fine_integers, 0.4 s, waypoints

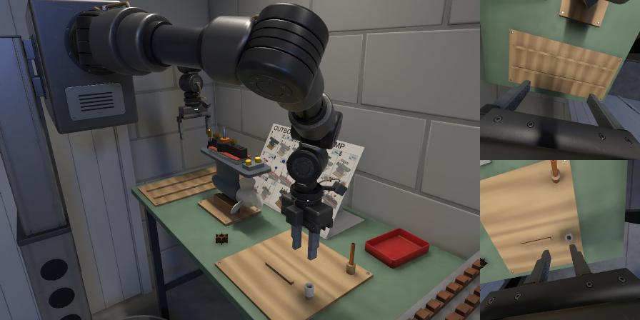R 372 -505 120, 0 0 -100, 3 -100 0, 38. L 469 250 213, 0 0 -100, -100 -4 0, 110. Base. Camera -77 -959 560, 50 80 -34, 84 -54 -3
37169,-50487,12011,-31378,-445,11,3770,46853,24952,21291,22590,-21804,66,11000,0,0,0

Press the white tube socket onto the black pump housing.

36827,-52852,5913,-31398,-432,-75,3770,46868,24959,21270,22587,-21802,57,11000,-1,-5,3
